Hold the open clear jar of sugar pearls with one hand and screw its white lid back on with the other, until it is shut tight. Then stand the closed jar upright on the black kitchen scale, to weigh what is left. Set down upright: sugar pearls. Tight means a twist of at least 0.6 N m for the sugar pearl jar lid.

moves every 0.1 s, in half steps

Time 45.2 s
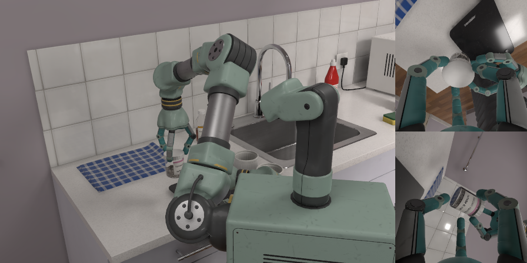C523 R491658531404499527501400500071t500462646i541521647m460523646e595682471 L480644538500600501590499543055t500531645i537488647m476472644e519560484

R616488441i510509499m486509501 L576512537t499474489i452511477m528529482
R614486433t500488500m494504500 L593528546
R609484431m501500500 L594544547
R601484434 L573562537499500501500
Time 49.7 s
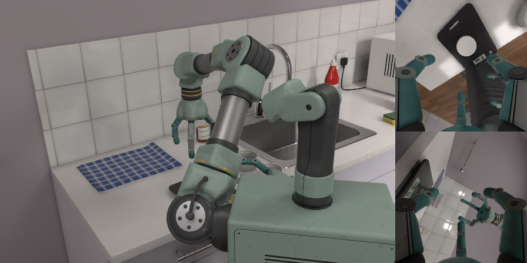C523 R522655513404499527501400500095t500445647i548528646m452528646e627690460 L493638540500600500590501543110t500562647i554468647m445468647e527561480

hold
hold
hold
hold
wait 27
done
